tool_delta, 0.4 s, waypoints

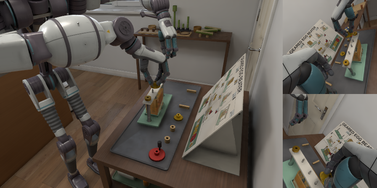R 30 405 728, 3 100 0, 99 -3 10, 7, tips 22 43 153, 34 70 154, 9 72 154. L 108 390 984, 0 100 0, -40 0 92, 35, tips 21 -30 153, 34 -86 155, 9 -86 155. Base. Camera 605, -4 54 84, 100 6 0

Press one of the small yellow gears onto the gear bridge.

R552507513500499514493t501511497i499494498m500495498 L500500501500500500501t500500500i500500500m500500500 B500500500
